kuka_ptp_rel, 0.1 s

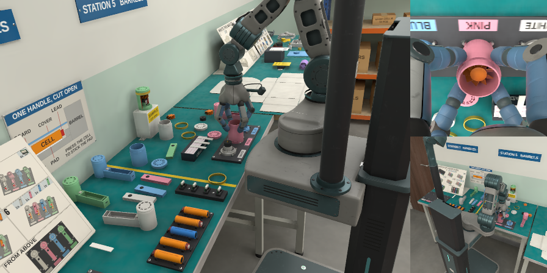R joints 92 -101 10 131 0 39 -47, 340 -118 73, 0 0 -100, 55 83 0, 47, tips 0 -33 156, 33 0 156, 0 33 156, -33 0 156. Torso joints 572. Base. Camera -200 849 592, 51 -73 -45, -84 -54 -8

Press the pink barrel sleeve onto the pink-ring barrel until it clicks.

PTP_REL {A1 -0.21, A2 0.21, A3 0.69, A4 0.01, A5 -0.02, A6 -0.65, A7 0.01}
GRIP(31.9)
